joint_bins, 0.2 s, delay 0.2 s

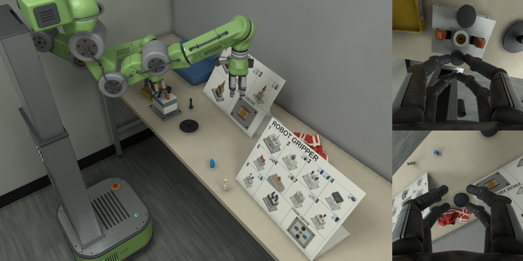R joints 30 20 84 11 117 151 33, 518 -453 321, 0 0 -100, 59 81 0, 30, tips 19 -23 147, 18 23 147, -18 22 146, -18 -23 147. L joints -39 -20 68 60 128 137 -93, 383 -53 127, 0 0 -100, 17 -99 0, 17, tips 20 16 146, 18 -18 146, -18 -5 145, -18 4 145. Torso joints 802. Base. Camera -256 -1252 1124, 43 60 -68, 81 -59 -1

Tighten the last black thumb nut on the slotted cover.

128 128 128 128 128 128 128 60 128 128 128 128 128 128 128 128 128 128 128 128 128 124 134 125 129 125 100 5 128 128 128 128 128 128 128 128 128 128 128 128 128 128 128 128
